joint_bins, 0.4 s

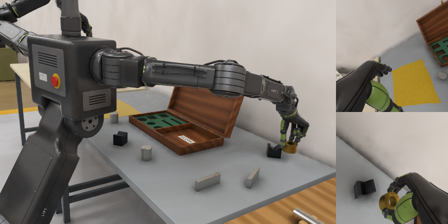R joints 92 67 -110 62 92 -38 11, 569 -560 86, 0 0 -100, 98 -22 0, 39, tips 16 20 124, 25 71 125, 6 76 125, -10 40 59, -21 39 54. L joints 47 112 -6 118 111 -84 24, 311 396 405, 0 0 -100, -100 0 0, 96, tips 15 12 123, 21 -106 124, 4 -106 125, -13 -107 122, -28 -104 102. Torso joints 454. Base. Camera -559 -951 522, 72 63 -29, 67 -74 4

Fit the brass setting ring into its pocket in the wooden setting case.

146 151 122 212 68 115 192 64 127 129 129 128 128 128 128 128 128 128 129 127 128 129 127 127 128 129 128 128 128 128 255 128 128 128 128 128 128 128 128 128 128 128 128 128 128 128 128 128 128 128
